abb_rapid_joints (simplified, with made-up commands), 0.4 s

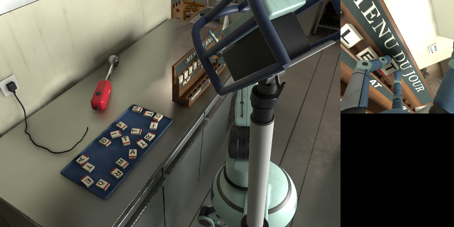R joints 86 59 73 109 81 -72, 254 -686 186, 97 -26 0, -23 -84 49, 92, tips 0 -24 147, 98 57 127, -21 13 147. Torso joints 268. Base. Camera 24 723 971, 22 -72 -66, -96 -29 -1
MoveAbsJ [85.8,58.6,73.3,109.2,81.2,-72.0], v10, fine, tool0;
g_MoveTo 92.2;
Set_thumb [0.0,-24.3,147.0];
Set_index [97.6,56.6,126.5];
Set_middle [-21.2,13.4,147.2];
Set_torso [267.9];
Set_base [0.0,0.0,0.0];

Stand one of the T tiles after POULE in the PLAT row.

MoveAbsJ [85.7,59.4,72.4,108.9,81.4,-71.8], v10, fine, tool0;
g_MoveTo 77.2;
Set_thumb [0.0,-18.0,144.8];
Set_index [97.4,56.2,126.0];
Set_middle [-15.4,5.2,144.1];
